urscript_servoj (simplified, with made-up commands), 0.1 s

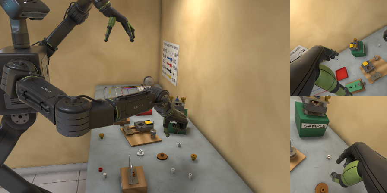R joints 73 59 -74 84 83 -50 12, 588 -305 100, -1 16 -99, 97 26 4, 13, tips 15 27 124, 15 67 125, 7 43 74, -10 40 66, -22 39 60. L joints 136 9 -86 82 98 -96 75, 424 -46 454, 0 0 -100, -100 0 0, 96, tips 15 12 123, 21 -106 124, 4 -106 125, -13 -107 122, -28 -104 102. Torso joints 429. Base. Camera 234 -1060 530, 28 91 -32, 96 -29 2
right: servoj([1.2771, 1.0223, -1.2977, 1.4713, 1.4430, -0.8776, 0.2092])
right: rq_move(219)
right: set_thumb([0.015, 0.027, 0.124])
right: set_index([0.015, 0.067, 0.125])
right: set_middle([0.007, 0.043, 0.074])
right: set_ring([-0.010, 0.040, 0.066])
right: set_little([-0.022, 0.039, 0.060])
left: servoj([2.3672, 0.1488, -1.5020, 1.4356, 1.7059, -1.6803, 1.3005])
left: rq_move(0)
left: set_thumb([0.015, 0.012, 0.123])
left: set_index([0.021, -0.106, 0.124])
left: set_middle([0.004, -0.106, 0.125])
left: set_ring([-0.013, -0.107, 0.122])
left: set_little([-0.028, -0.104, 0.102])
set_torso([0.429])
set_base([0.000, 0.000, 0.0000])

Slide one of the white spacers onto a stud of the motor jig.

right: servoj([1.2576, 0.8592, -1.2984, 1.2873, 1.4104, -0.8338, 0.2139])
right: set_thumb([0.015, 0.026, 0.124])
right: set_middle([0.007, 0.044, 0.073])
right: set_ring([-0.010, 0.041, 0.065])
left: servoj([2.3677, 0.1475, -1.5015, 1.4353, 1.7065, -1.6808, 1.3015])
set_base([0.000, 0.000, 0.0003])
